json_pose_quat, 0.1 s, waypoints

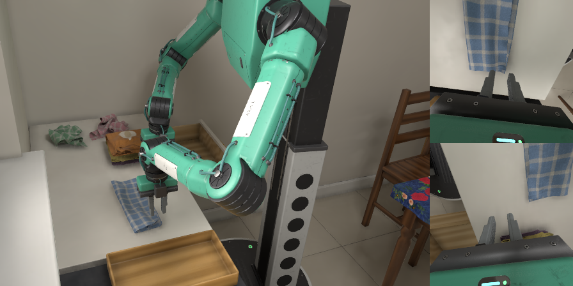R 365 -117 847, 8 -5 -100, 98 21 6, 24. L 390 159 838, -1 0 -100, -99 -15 1, 25. Base. Camera 506 1152 1633, -24 -84 -49, -97 23 7
{"right": {"position": [0.365, -0.117, 0.847], "rotation": [0.046, 0.629, 0.776, 0.003], "gripper": 0.024}, "left": {"position": [0.390, 0.159, 0.838], "rotation": [0.005, 0.758, -0.652, -0.004], "gripper": 0.025}, "base": [0.000, 0.000, 0.000]}

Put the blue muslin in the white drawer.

{"right": {"position": [0.427, -0.085, 0.836], "rotation": [0.000, 0.617, 0.787, 0.000]}, "left": {"position": [0.391, 0.158, 0.838], "rotation": [0.003, 0.758, -0.652, -0.005]}, "base": [0.000, -0.001, 0.000]}
